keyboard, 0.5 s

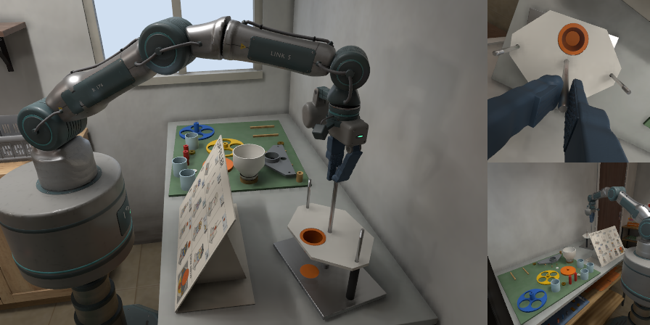R 206 437 716, 0 100 0, -37 0 93, 9. Base. Camera 733, -1 49 87, 100 1 0

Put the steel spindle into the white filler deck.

> a1 f23 l1 x9
